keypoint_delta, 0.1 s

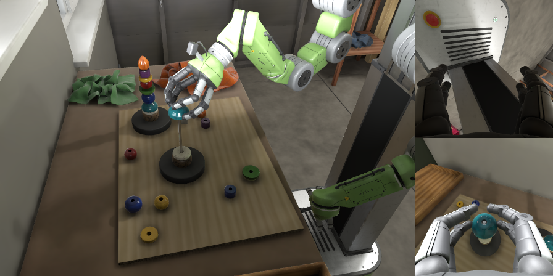R -75 453 632, -66 58 -48, -59 0 81, 14, tips 18 -17 144, 18 13 142, -18 32 146, -18 -30 146. L 422 982 712, 25 82 51, -18 -48 86, 126, tips 18 74 147, 18 -74 147, -18 -74 147, -18 74 147. Base. Camera 1489, 0 66 75, 100 0 0

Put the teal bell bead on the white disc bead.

R500542500498499503503499496t500500500i500499500m500483496r500517496 L500500500 B500500500
